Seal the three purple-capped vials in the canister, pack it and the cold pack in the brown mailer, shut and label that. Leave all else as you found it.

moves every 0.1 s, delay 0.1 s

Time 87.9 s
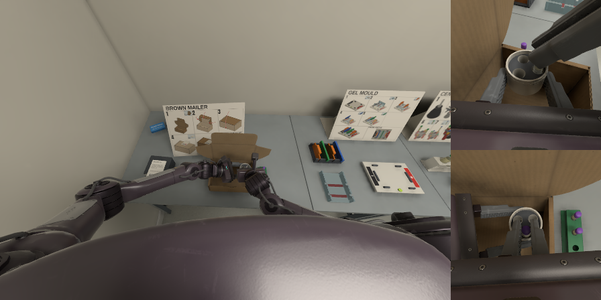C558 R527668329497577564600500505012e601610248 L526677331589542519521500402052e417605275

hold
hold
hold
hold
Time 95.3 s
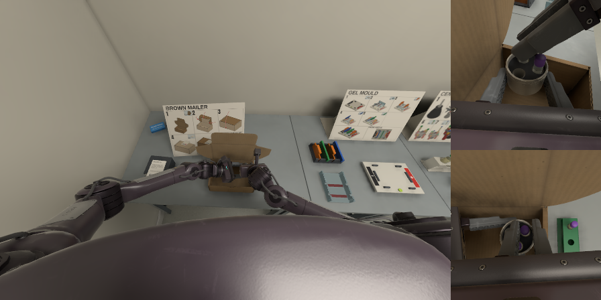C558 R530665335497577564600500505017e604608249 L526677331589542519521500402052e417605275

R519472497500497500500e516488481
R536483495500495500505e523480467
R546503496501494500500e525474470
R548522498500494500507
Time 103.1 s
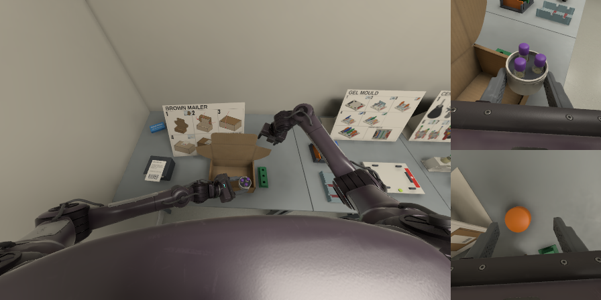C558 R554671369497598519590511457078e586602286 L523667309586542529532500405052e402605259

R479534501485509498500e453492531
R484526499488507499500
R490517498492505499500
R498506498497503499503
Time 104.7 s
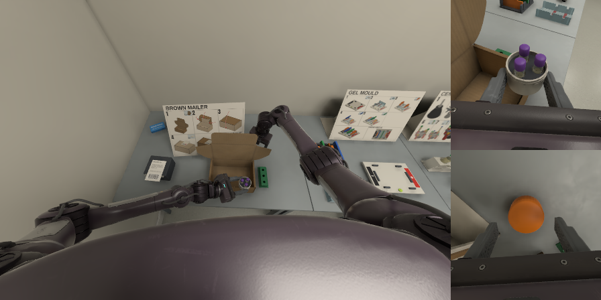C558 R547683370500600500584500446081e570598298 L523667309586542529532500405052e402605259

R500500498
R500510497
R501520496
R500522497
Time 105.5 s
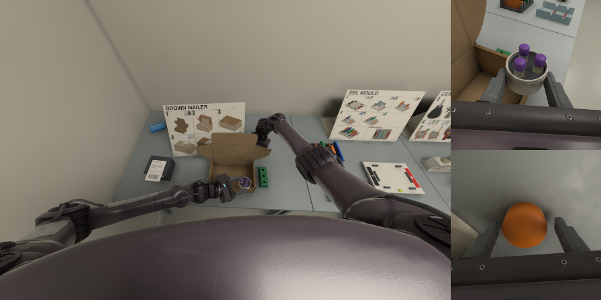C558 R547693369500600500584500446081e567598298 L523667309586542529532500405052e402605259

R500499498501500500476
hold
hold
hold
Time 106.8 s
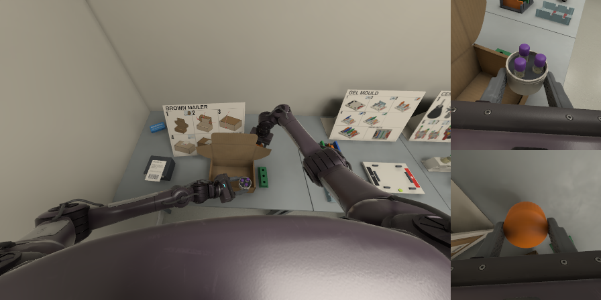C558 R547676368500600501593500464060e574598297 L523667309586542529532500405052e402605259

R500478496500489500500
R497485501501492500500e507484510
R498487498500494500500e516472516
R502489494499494500500e518470515
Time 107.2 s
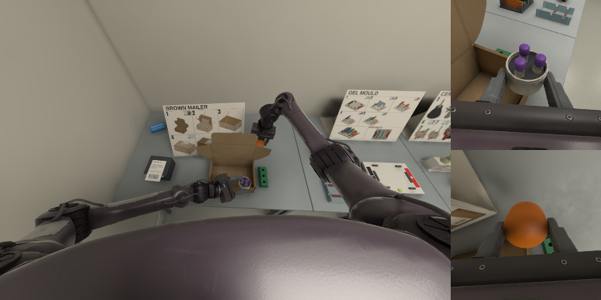C558 R547668367500600501597500477060e579591300 L523667309586542529532500405052e402605259

R503489493499494500500e514475511
R502488495499494500500e509479509
R501488495499494500500e506484507
R500488496500494500500e505487505
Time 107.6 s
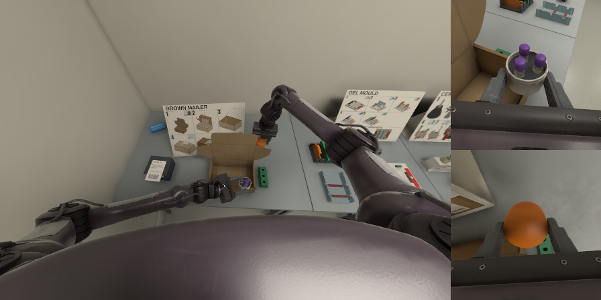C558 R548664365500600500599500485060e584584303 L523667309586542529532500405052e402604259

R499487496500494500500e504486505
R500476494500486500500e511474506
R502462489500474500500e519460506
R504456483500468500500e522455503
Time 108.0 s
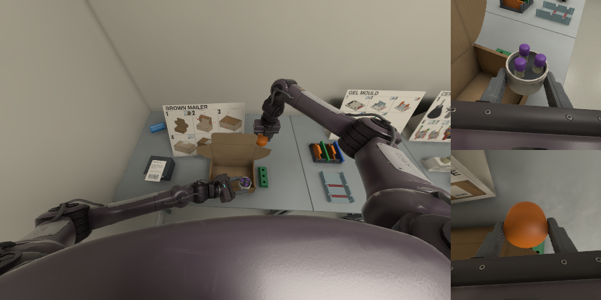C558 R548653363500600501599500510060e592571305 L523667308586542529532500405052e402605259

R505458481499467500500e518460500
R504464479499466500500e515467497
R503469478499466500500e513468496
R503476476500467500500e514468493
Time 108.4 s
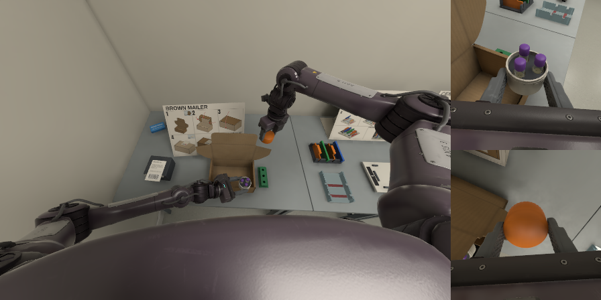C558 R550637354500600500581500558060e601554303 L523667309586542529532500405052e402605259

R503481473500467500500e514469490
R501490466500467500500e512472489
R499501459499467500500e511478489
R493513454499473500500e506486493
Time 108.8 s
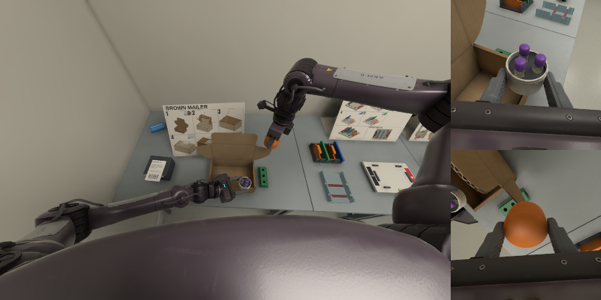C558 R551633340500600500542500591060e607542298 L523667309586542529532500405052e402604259

R486523452500481500500e502498498
R477528454500491500500
R469528458500501500500
R461523464500512500500
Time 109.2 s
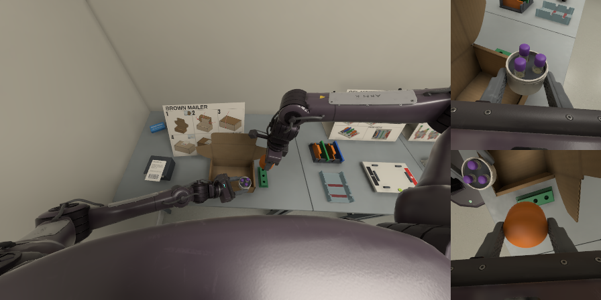C558 R542645320500600500527500596060e605545300 L523667309586542529532500405052e402605260

R455516469500522500500
R459509476500523501500
R469504483500519501500
R482501490500513500500
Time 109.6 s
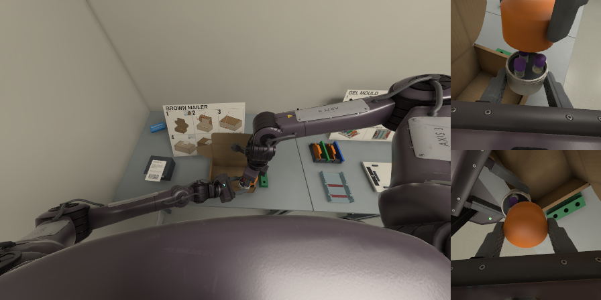C558 R525650309500600500555500583060e593551309 L524667309586542529532500405052e402605259

hold
hold
hold
hold
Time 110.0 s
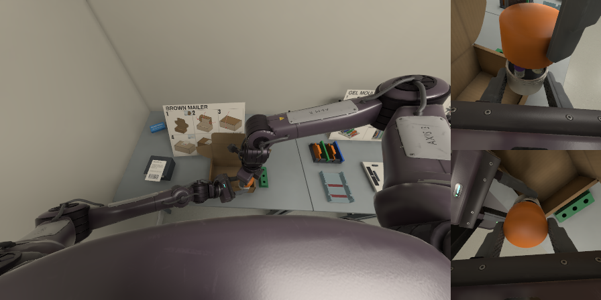C558 R523650308500600500559500581060e590552310 L523667309586542529532500405052e402605260

hold
R500500501
hold
hold
R500506498e497502501
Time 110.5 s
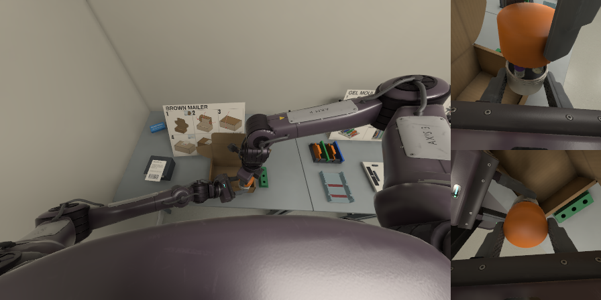C558 R523650309500600500559500581060e591552310 L523667309586542529532500405052e402605260

R500513498e496503502
R499514498e497505502
R499512498e499507501
R500510499
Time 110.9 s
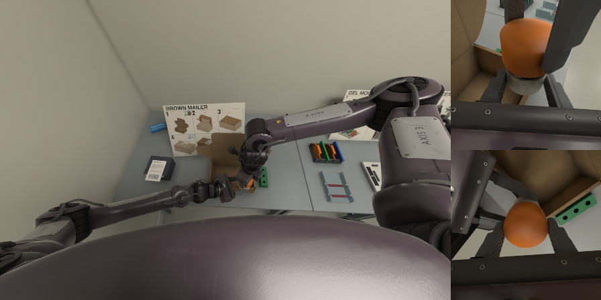C558 R523656309500600500559500581060e589554310 L523667309586542529532500405052e402605259

R500507499
R500504498
hold
hold
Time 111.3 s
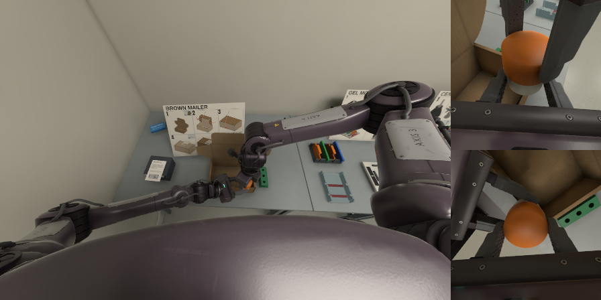C558 R523658309500600500559500581060e589556310 L523668309586542529532500405052e402605259

R501500499500514500500
R500500499500528500500
R500501499500538500500
R500501499500545500500
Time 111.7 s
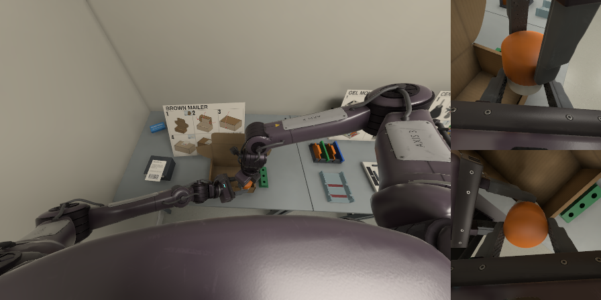C558 R523658309500600500579500561060e590558309 L523668309586542529532500405052e402605260

R500501499500548500500
R500501499500549500500e501508498
R500501499500549500500
R500501499500548500500
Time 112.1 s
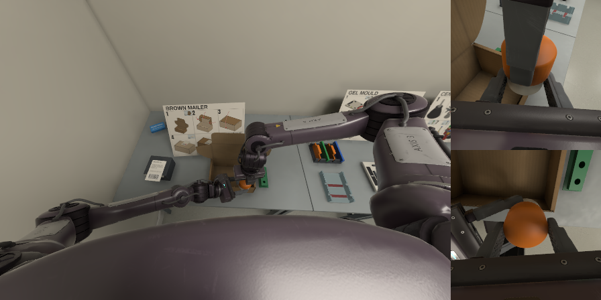C558 R523658309500600500600500493060e591562308 L523667309586542529532500405052e402605260

R501500499500548500500
R501501498499548500500e499498501
R501501498499548500500
R500500499500549500500e500503499
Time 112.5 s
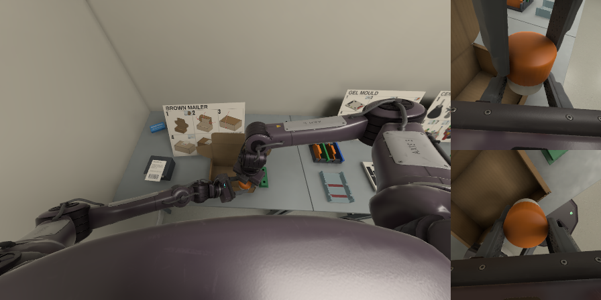C558 R523658309500600500570500429060e591563308 L524667309586543529532500405052e402605260

R500501498500549500500e500501500
R501501498499548500500e499498501
R501501498499548500500
R500500499500548500500e501501500
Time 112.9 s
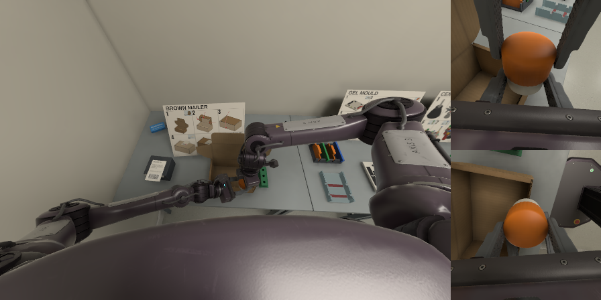C558 R523658309500600500504500400060e592563308 L524667309586543528532500405052e402605260

R501501498500548501500e499495501
R501501498499548501500
R500500498499549500500
R500501498500549500500e501508498
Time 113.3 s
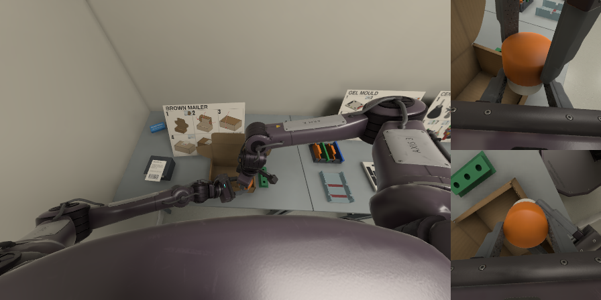C558 R523659309500600500436500423060e592564307 L524668309586543529532500405052e402605260

R500501498500548500500
R500500498500544501500
R500500497500528501500
hold
